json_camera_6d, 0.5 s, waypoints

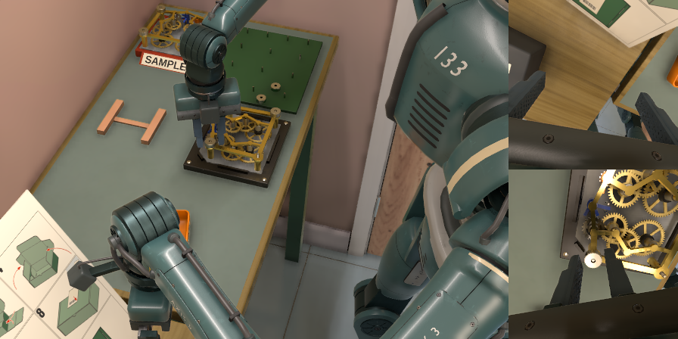R -81 -58 1242, 0 68 74, 99 -13 11, 28. L -124 204 903, -1 68 73, 3 -73 68, 110. Base. Camera 940, 1 -68 -73
{"right": {"position": [-0.081, -0.058, 1.242], "rotation": [-0.168, -0.725, 0.668, 0.986, -0.127, 0.111], "gripper": 0.028}, "left": {"position": [-0.124, 0.204, 0.903], "rotation": [-1.000, -0.031, 0.008, 0.028, -0.733, 0.679], "gripper": 0.110}, "base": [0.000, 0.000, 0.000]}

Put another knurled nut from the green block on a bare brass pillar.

{"right": {"position": [-0.060, -0.103, 1.250], "rotation": [-0.637, -0.565, 0.524, 0.771, -0.470, 0.430], "gripper": 0.028}, "left": {"position": [-0.124, 0.204, 0.903], "rotation": [-0.999, -0.032, 0.007, 0.028, -0.733, 0.680], "gripper": 0.110}, "base": [0.000, 0.000, 0.000]}
